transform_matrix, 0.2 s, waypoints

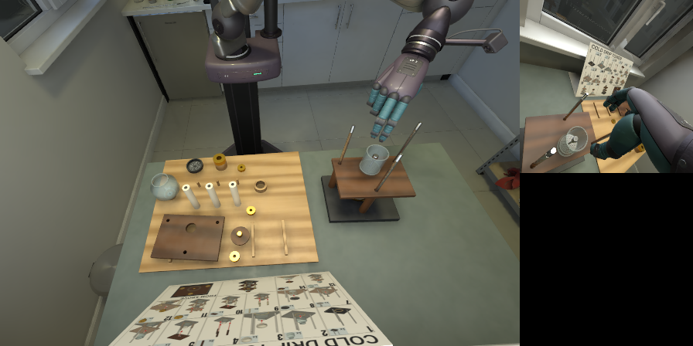R 586 364 291, 14 -12 -98, 74 -64 19, 72, tips 15 3 124, 24 90 126, 6 90 125, -10 40 66, -21 39 59. Base. Camera 955 90 662, -58 -2 -82, 4 100 -5
matrix: 0.655 0.742 0.144 0.586 0.756 -0.644 -0.118 0.364 0.005 0.187 -0.982 0.291; gripper: 0.072; thumb: 0.015 0.003 0.124; index: 0.024 0.090 0.126; middle: 0.006 0.090 0.125; ring: -0.010 0.040 0.066; little: -0.021 0.039 0.059
base: 0.000 0.000 0.000

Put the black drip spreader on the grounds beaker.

matrix: 0.719 0.684 0.121 0.572 0.695 -0.709 -0.119 0.310 0.005 0.169 -0.986 0.315; gripper: 0.070; thumb: 0.015 0.004 0.124; index: 0.023 0.090 0.125
